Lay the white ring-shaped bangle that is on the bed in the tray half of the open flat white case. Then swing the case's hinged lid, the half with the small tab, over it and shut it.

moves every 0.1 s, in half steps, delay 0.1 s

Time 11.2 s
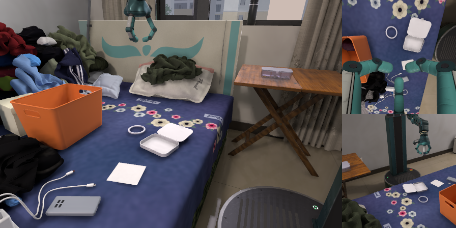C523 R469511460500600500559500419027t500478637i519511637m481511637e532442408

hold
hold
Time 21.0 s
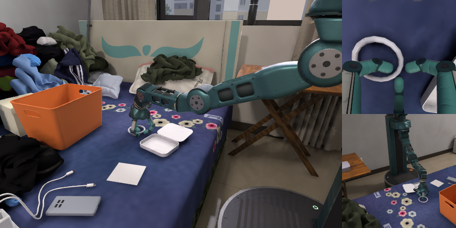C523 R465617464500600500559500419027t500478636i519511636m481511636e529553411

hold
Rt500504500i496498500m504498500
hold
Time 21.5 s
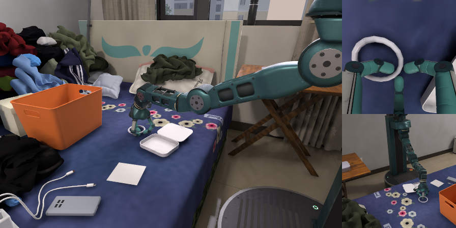C523 R465618464500600500559500419019t500482636i516509636m484509636e529553411

Ri496498500m504498500
R500504500t500504500i496498500m504498500
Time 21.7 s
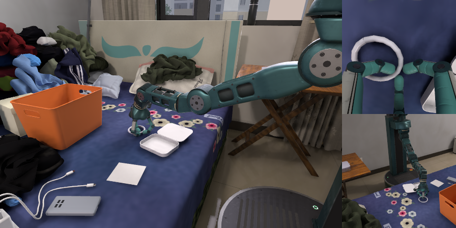C523 R465618464500600500559500419015t500484636i514508636m487508636e529553411

Rt500504500i496498500m504498500
Rt500504500i496498500m504498500
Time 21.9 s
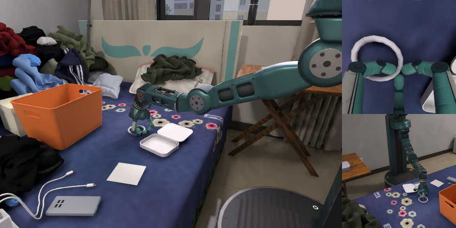C523 R465617464500600500559500419010t500486637i512507636m489507637e528553411

Rt500500499i499499499m501499499
R502504500t500501498i497498497m503498497
Rt500502498i496498497m504498497
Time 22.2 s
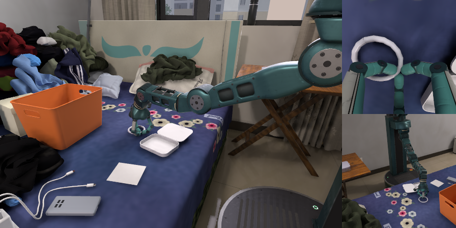C523 R465617464500600500559500419010t500486636i511506636m489506636e529553411

hold
R500500500t500503499
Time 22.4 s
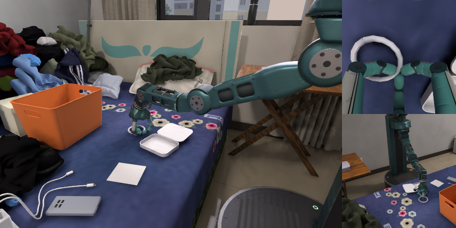C523 R465618464500600500559500419008t500486636i510506635m490506635e529553411

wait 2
R500488500
R502472498
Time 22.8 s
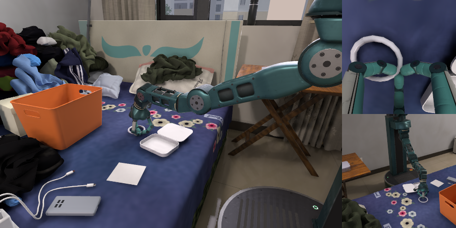C523 R465618464500600500559500419008t500486636i510506636m490506636e529553411

R511454489500498500500
R523448473
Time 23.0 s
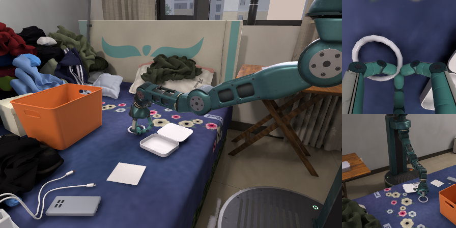C523 R466614464500600500559500419008t500486636i510506636m490506636e530556410

R542460452500496500500
R556478436
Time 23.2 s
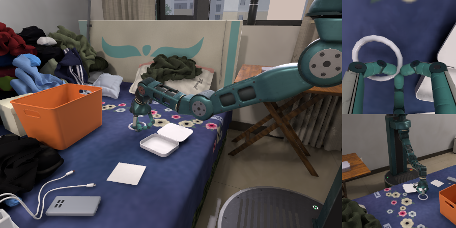C523 R468608460499600500560500420008t500486636i510506636m490506636e533563407

R567494427500496498500
R567498425500494498500
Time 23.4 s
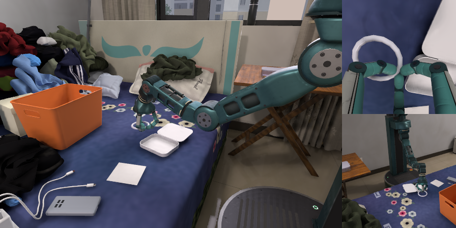C523 R475607453499600500561501421008t500486636i510506636m490506636e539572402

R569502423
R567502423498496498500
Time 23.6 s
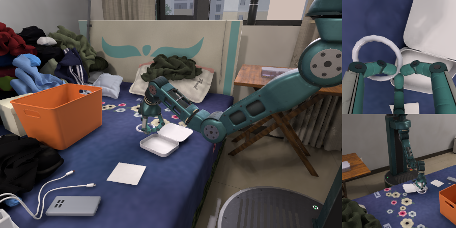C523 R482607445499600501563501422008t500486636i510506636m490506636e544579396

R562506430498496498500
R551508441500496498500
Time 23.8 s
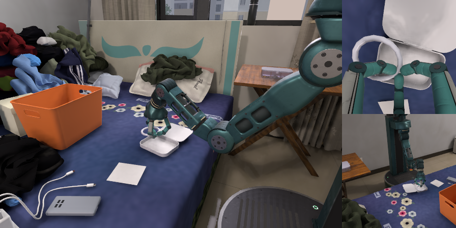C523 R489607438499600500564501423008t500486636i510506636m490506636e549584392

R532508464t500504498i498497499m502497499
Ri498497499m502497499
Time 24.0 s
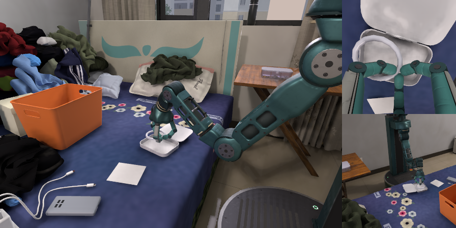C523 R494608432500600501565501424008t500486636i510506636m490506636e553587389

Ri498497498m502497498
Ri498497498m502497498
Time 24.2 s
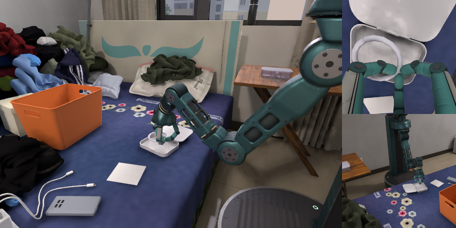C523 R495608431500600501565501424008t500486636i510506636m490506636e553587389

Ri498497498m502497498
R500512500i498497498m502497498
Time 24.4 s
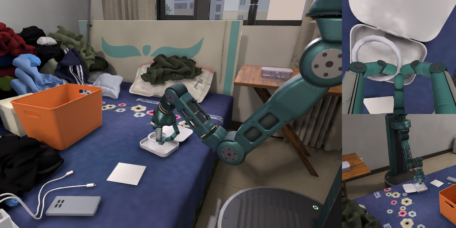C523 R495608431500600501565500424008t500486636i510506636m490506636e553587389

R500526500i498497498m502497498
R500532500i498497498m502497498
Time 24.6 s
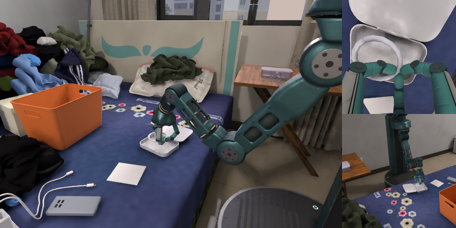C523 R495610431500600500565500424008t500486636i510506636m490506636e553588388

R500528500i499497498m502497498
R500524500i499497498m502497498
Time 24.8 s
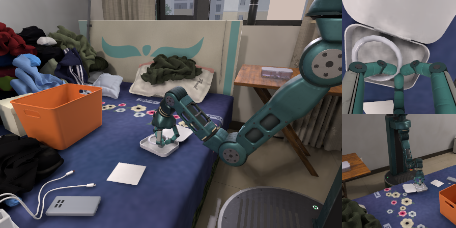C523 R494613431500600500565500424008t500486636i510506636m490506636e555588388

R500518500i499497498m501497498
R500514500i499497498m501497498
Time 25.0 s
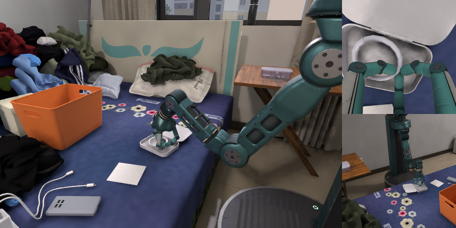C523 R495615431500600500565500424008t500486636i510506636m490506636e555589387

R500510500i499497498m501497498
Ri499497498m501497498
